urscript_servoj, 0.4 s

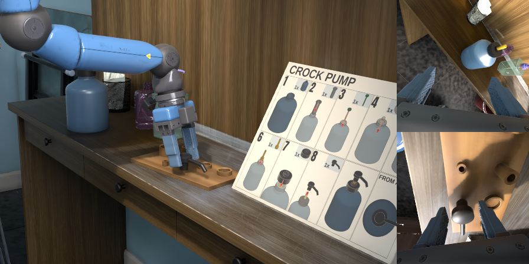R joints 45 -3 83 -14 -75 74, 287 -496 45, -10 -24 -97, 90 -43 1, 54. L joints -14 -2 114 16 -74 -166, 515 47 264, 51 -40 -76, -13 -91 39, 94. Torso joints 804. Base. Camera -1034 -781 483, 95 18 -27, 19 -98 1
servoj([0.7823, -0.0533, 1.4443, -0.2500, -1.3019, 1.2901]) # right
rq_move(108) # right
servoj([-0.2446, -0.0426, 1.9843, 0.2758, -1.2947, -2.9001]) # left
rq_move(0) # left
set_torso([0.804])
set_base([0.000, 0.000, 0.0000])

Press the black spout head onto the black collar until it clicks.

servoj([0.7837, -0.0515, 1.4346, -0.2479, -1.2916, 1.2900]) # right
rq_move(189) # right
set_base([0.000, 0.000, 0.0001])
